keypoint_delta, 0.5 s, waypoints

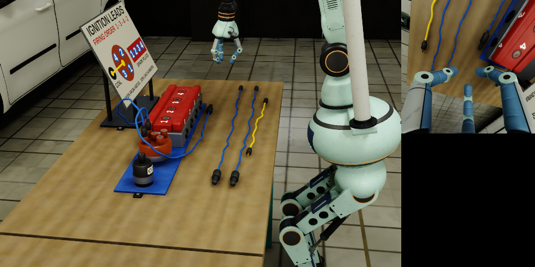R 67 583 1921, -8 100 3, -96 -8 25, 37, tips 0 -30 146, 22 13 145, -21 13 145. Base. Camera 770, -1 42 91, 100 3 0

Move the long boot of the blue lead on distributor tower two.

R485523497506497462531506522t500501501i503502501m497501501
